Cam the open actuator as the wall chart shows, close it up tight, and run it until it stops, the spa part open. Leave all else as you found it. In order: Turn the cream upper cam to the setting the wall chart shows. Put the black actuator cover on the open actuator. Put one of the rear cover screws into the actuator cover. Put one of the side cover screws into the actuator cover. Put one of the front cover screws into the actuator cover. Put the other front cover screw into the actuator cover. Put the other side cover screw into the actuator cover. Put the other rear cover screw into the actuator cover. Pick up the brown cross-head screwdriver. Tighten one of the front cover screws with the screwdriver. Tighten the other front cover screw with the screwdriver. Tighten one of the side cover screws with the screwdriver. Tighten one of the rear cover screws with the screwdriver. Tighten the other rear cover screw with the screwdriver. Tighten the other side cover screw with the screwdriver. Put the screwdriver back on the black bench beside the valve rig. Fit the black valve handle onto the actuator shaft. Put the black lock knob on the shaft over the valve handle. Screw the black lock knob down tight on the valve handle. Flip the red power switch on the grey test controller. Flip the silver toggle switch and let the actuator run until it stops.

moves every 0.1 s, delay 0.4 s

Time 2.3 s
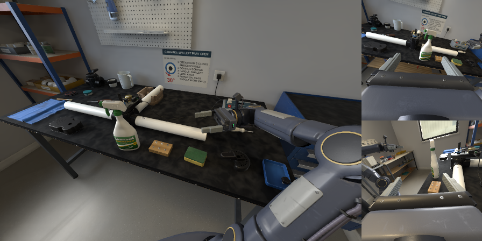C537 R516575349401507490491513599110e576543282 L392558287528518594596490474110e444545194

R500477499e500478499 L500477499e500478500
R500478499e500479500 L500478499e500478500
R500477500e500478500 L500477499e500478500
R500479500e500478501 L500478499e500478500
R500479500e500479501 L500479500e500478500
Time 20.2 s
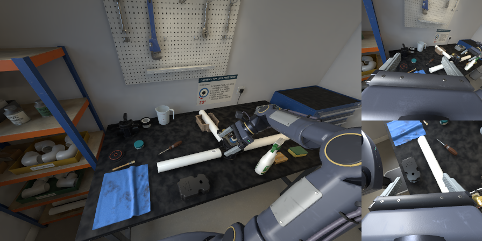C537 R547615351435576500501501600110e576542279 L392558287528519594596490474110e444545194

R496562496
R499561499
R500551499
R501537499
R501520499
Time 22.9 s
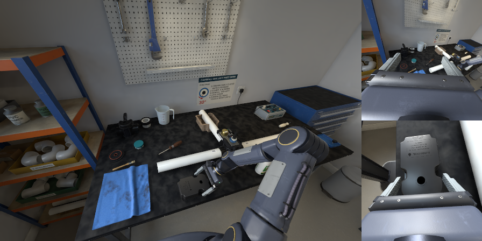C537 R524679337435575483475500597110e588570313 L392558287528519594596490474110e444545194

R500500500500500500490
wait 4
R500484499
R500467499
R499451499
R501443500
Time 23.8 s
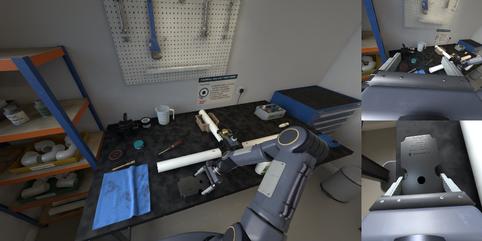C537 R524679337435574483475500597097e588570313 L392558287528519594596490474110e444545194

R506439504
R513441510500501501500
R519452518500511501500
R525463524500523501500
R532471530500530500500
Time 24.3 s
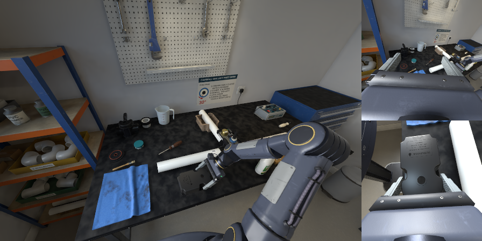C537 R525658338436575484476500597097e582553298 L392558287528519594596490474110e444545194

R537476534500532500500
R541480537500532500500
R544481539500533500500
R545482539500532500500
R547482540500533499500
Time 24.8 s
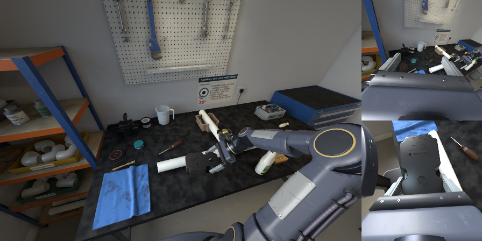C537 R538636349434575506508500600097e578544283 L392558287528518594596490474110e444545194

R547482539500533499500
R546481538500533500500
R546482537500532500500
R546483538500532499500
R538485537500529499500
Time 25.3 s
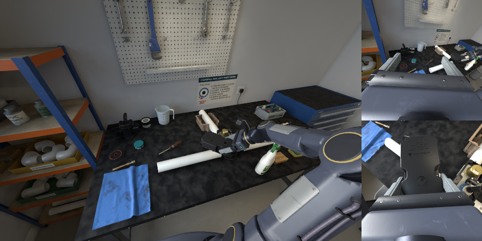C537 R559628368446575538558501581097e577543280 L392558287528518594596490474110e444545194

R529490535501524499500
R512508527501514499500e505508518
R498526517
R494533508
R496530502
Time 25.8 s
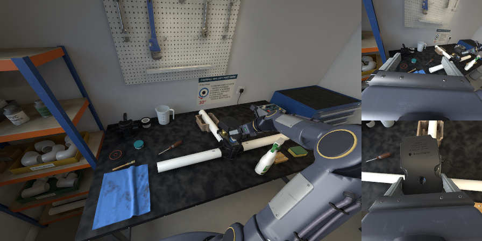C537 R584619389478576561595501532097e576544285 L392558287528519594596490474110e444545194

R499521499
R499514499
R500507499
hold
hold
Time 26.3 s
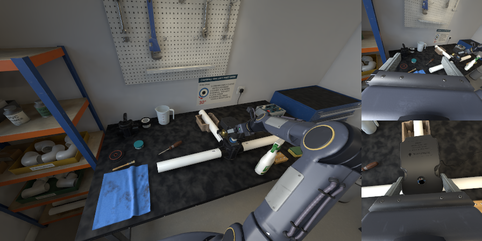C537 R585630396484576563597500525097e579548291 L392558287528519594596490474110e444545194

R499498499
R499498499
hold
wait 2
R499500499501500501500
R499502499
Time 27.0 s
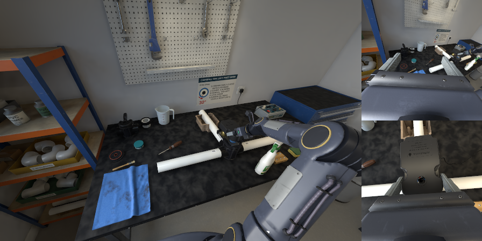C537 R585634396484576563597500525097e580549293 L392558287528519594596490474110e444545194

R500504499
R500504499
R500505499
R500505499
R500505499
R499504499
R499505499
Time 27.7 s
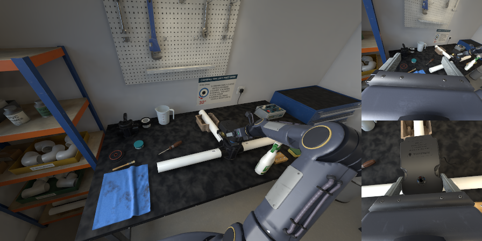C537 R585636396483575564597501525097e581550293 L392558287528519594596490474110e444545194

R500505499
R500505499
R500504499
R500505499
R500505499
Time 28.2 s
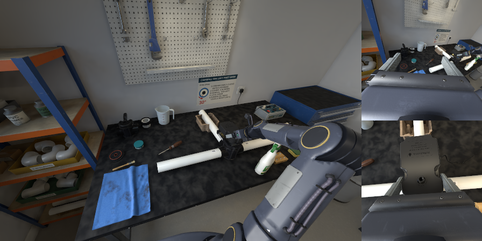C537 R585639395483575564597501525097e582551294 L392558287528519594596490474110e444545194

R499505499
R499505499
R500505499
R500505499
R500504499
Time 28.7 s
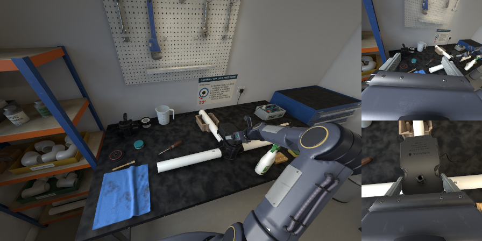C537 R585642395483575564597501525097e583553295 L392558287528519594596490474110e444545194

R499505499
R499507499
R499509500
R499511500
R499513500
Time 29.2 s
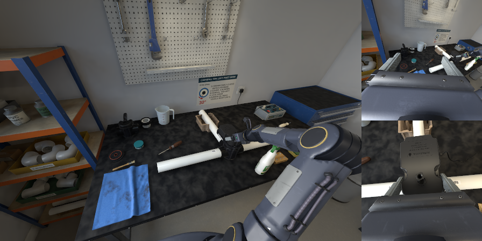C537 R585645396483575564597500525097e584554296 L392558287528518594596490474110e444545194

R500500500499500500500
R501494499
hold
hold
hold
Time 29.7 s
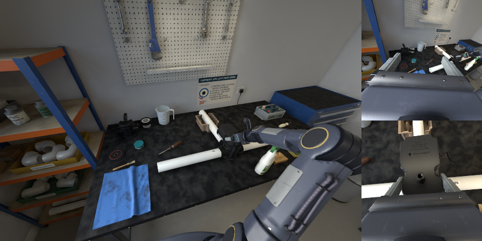C537 R585646396483575564597500525097e585555297 L392558287528518594596490474110e444545194

hold
R500496498499500500500
R500498498
hold
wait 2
R500499499500500500500
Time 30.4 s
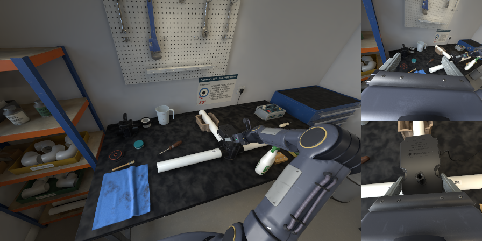C537 R584646396483575564597500525097e585554296 L392558287528519594596490474110e444545194

hold
hold
hold
hold
hold
hold
hold
R500499499500500500513
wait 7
R500497498
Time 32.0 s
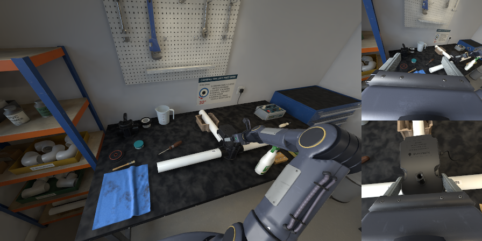C537 R585646396483575564597500525108e585554297 L392558287528519594596490474110e444545194

R502487491
R503473484
R505459481
R504450483
R502447490
R500446494499499500500
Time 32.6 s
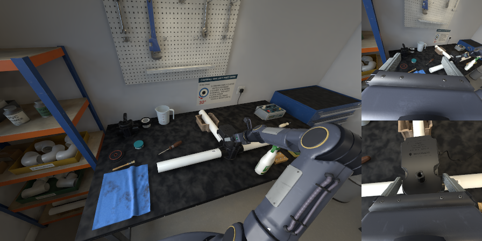C537 R585643394483575564597500525110e584553295 L392558287528519594596490474110e444545194

R498450491497498499500
R497457483494494496500
R495472475487485490500
R495487469480476484500
R495497465477472482500
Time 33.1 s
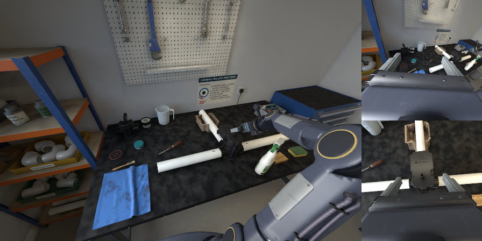C537 R587617388483576563597501525110e576543282 L392558287528519594596490474110e444545194

R496501461476472481500
R496502458476471481500
R496501458476472482500
R497501466480477485500
R498500476486484489500
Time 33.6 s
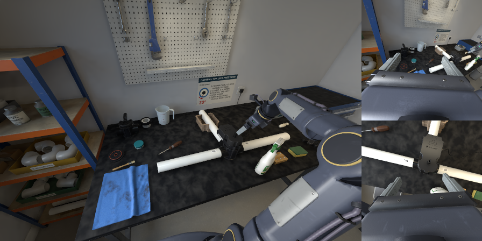C537 R584607370488595528578492562110e573541279 L392558287528519594596490474110e444545194

R499501487492491494500
hold
hold
hold
B500499500
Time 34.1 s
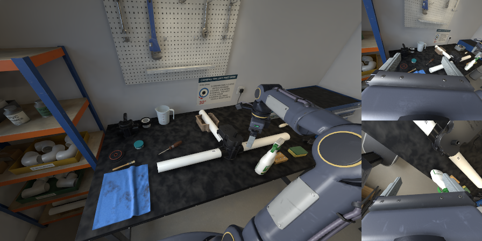C537 R583607356506600498551499586110e572540280 L392558287528519594596490474110e444545194

B501494501
B502484502
B503472502
B505462503
B506453504
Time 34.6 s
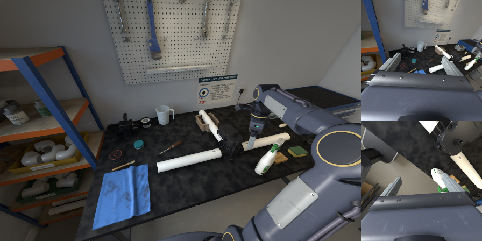C537 R583607356507600496550500586110e572540281 L392558287528518594596489474110e445545194

B507445505
B508439506
B509434507
B509433507
B509430506
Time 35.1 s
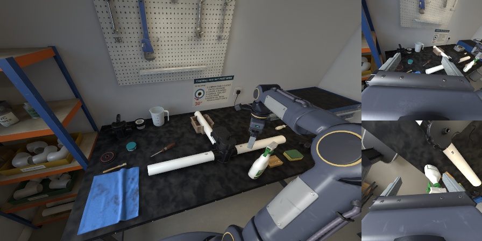C537 R583607356507600496550500586110e569540279 L392558287528518594596489474110e442545193

R501500500 B509433506
B508436506
B507441506
B507448505
B506458504
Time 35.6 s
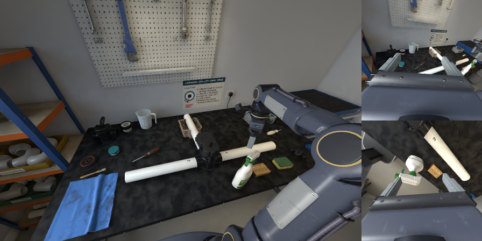C537 R583608356507600496550500586110e571540280 L392558287528519594596490474110e444545194

B504467503
B502478502
B502488501
hold
hold
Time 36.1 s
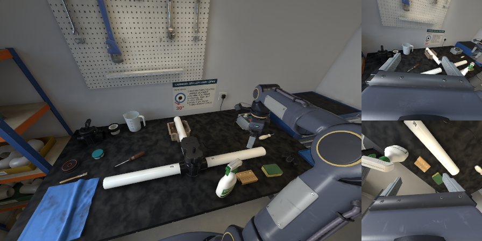C537 R582608356506600496550500586110e569540279 L392558287528519594596490474110e442545193

hold
hold
hold
hold
hold
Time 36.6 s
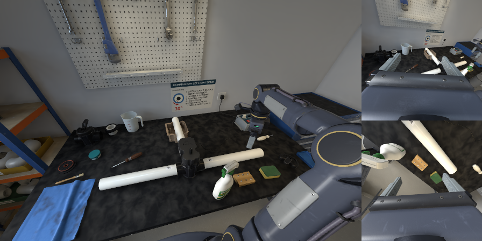C537 R583607356507600496550500586110e572540280 L392558287528518594596489474110e444545194

R501513498500500500460
R503528497500501500460
R505542496500501500460
R506550495500501500500
R507555494500502500460
R507554494501502500460
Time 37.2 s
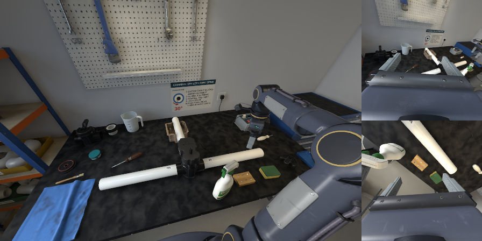C537 R583611355507600496550500586110e572541281 L392558287528518594596490474110e444545194

R506554494501502500460
R506553494501501500460
R505552495500501500460
R504551496500501501466
R503546497
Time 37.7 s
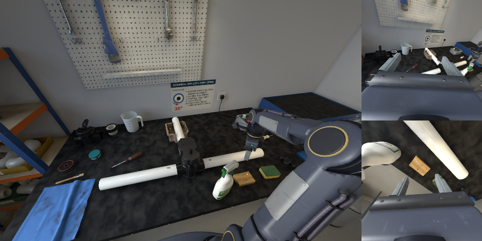C537 R586636353507600496553500585070e573543286 L392558287528519594596490474110e444545194

R502541498e509516520
R500532499e508515517
R500522499
R500511499
hold
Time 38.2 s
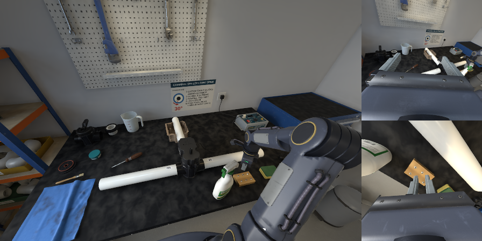C537 R589665351505600496554501584018e578552300 L392558287528519594596490474110e444545194

hold
hold
hold
hold
hold
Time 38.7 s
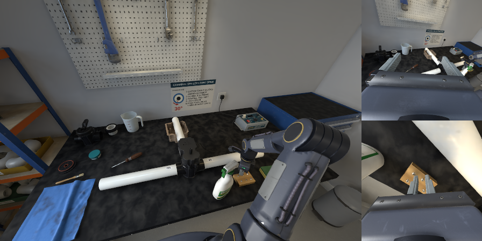C537 R589673351506600496554500584018e579555303 L392558287528519594596490474110e444545194

hold
hold
R501502499
R503505499
R504507498500501499500
R502507498
R500506499
R500505500
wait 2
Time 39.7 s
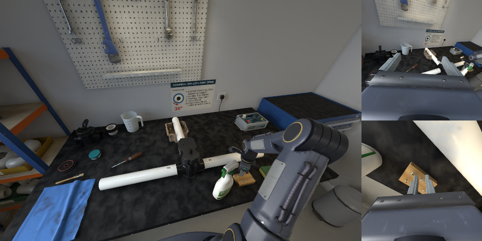C537 R590676350506600496555500583018e580556304 L392558287528519594596490474110e444545194

hold
R500499499501500500492
hold
hold
hold
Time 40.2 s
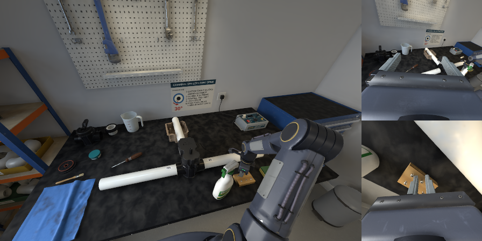C537 R590677351506600496555500583018e580557305 L392558287528519594596490474110e444545194

R500499499500500500495
R500499499500500500496
hold
R500500500500500500497
R500500500500500500497
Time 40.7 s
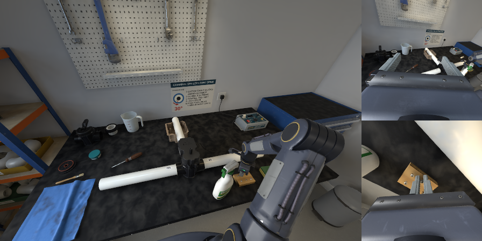C537 R590677350506600497555499583009e580557305 L392558287528519594596490474110e444545194

R500500499500500500497
R500499499500500500497
R500499499500500500497
R500500500500500500497
R499492500500500500497
R499477499500500500497
R496461502500500500497
R489451508500500500497
R479451517500499500497
R468459526500500500497
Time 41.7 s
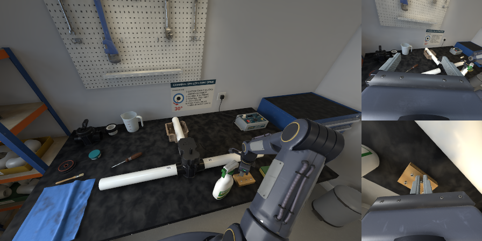C537 R590676350506600496555500583008e580556305 L392558287528519594596490474110e444545194

R461467531500500500497
R456471534499500500497e489503514
R454474532499500500497
R453477531500500500497
R450480529501500500497
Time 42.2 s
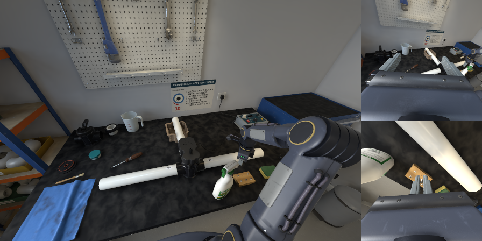C537 R582654357506600497555499584008e574548297 L392558287528518594596490474110e444545194

R449482528500500500497
R446483528500500500497
R448485527500500500497
R446485527501500501497
R448485526501500501497
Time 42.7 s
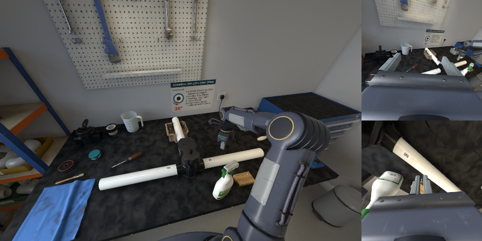C537 R558641374507600496555499584008e567551306 L392558287528519594596490474110e444545194

R445485523500499500500e467521525
R443487518499499499497
R441491510499497498497
R441494500498495496497
R445500491497493495497
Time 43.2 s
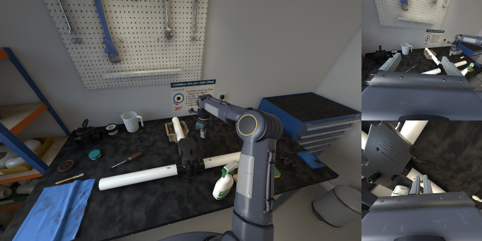C537 R528632391506600496555500584008e548560322 L392558287528519594596490474110e444545194

R450507487497493495497
R467514488498495496497
R488520492499498498497
R503520496500500500497
R506514498
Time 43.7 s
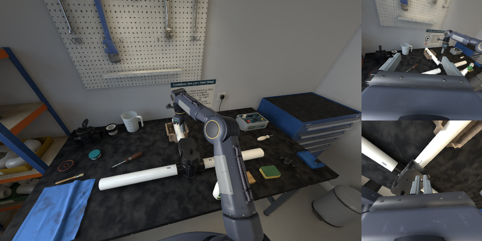C537 R500629393512599493549500587008e530568328 L392558287528519594596490474110e445545194

R503507498
hold
hold
R501499499500500500497
R501499499500500500497
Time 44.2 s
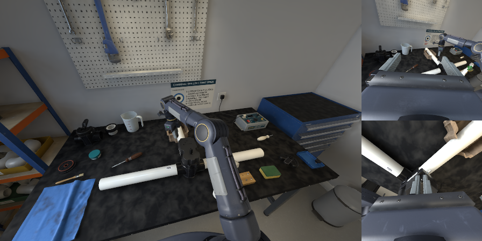C537 R492637390515598492545500589008e525571329 L392558287528519594596490474110e445545194

R501499499500500500497
R501499499500500500497
R501499499500500500497
R501499500500500500497
R501499500500500500497
R501500499500500500497
R501500499501500500497
R501499499501500500497
R501499499500500500497
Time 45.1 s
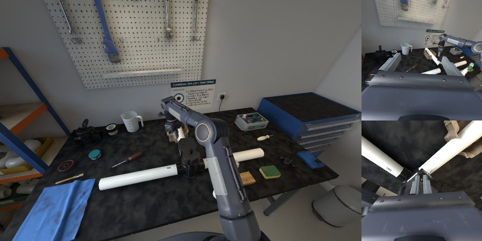C537 R492638390516598492545500589008e525571329 L392558287528519594596489474110e445545194

hold
R501499499500500500497
R501499499500500500497
R501499499500500501497
R501501499501500502497
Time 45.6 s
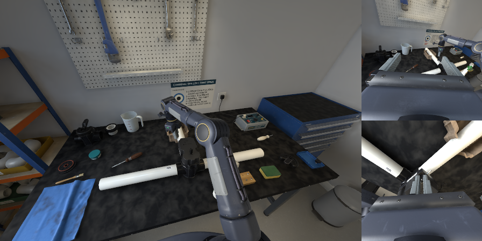C537 R493638390516598492546500589008e525571329 L392558287528519594596489474110e445545194

R502501499502500503497
R503502498503499504497
R504502498504499505497
R503503498504500505500
R502503499503500504497
R501505499501500502497e507500501
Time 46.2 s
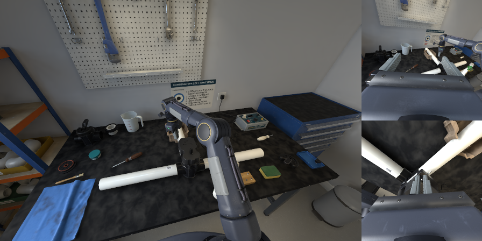C537 R493639390513599494545500589008e528569328 L392558287528519594596489474110e445545194

R501505499500500501497
R501505499500500500497
R501505499500500500497
R501505499500500500497
R502505499500500500497
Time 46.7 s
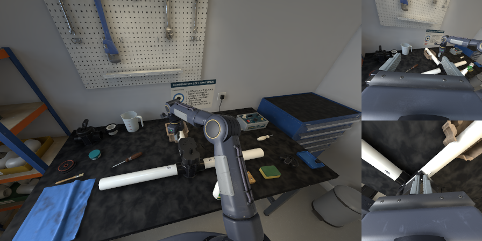C537 R494641390507600499545498589008e532566327 L392558287528518594596490474110e445545194

R502505499501500500497
R502505499500500500497
R501504499500500500497
R501504499
R501503499
